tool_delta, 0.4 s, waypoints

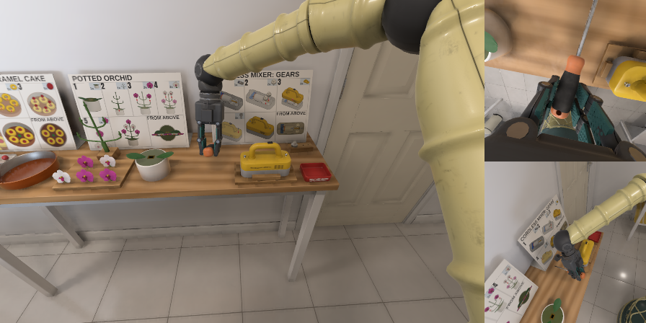R -105 382 565, -6 96 -27, 100 4 -8, 32. Camera 514, 0 61 79, 100 0 0

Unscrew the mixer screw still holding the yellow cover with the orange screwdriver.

R491503433518464534490
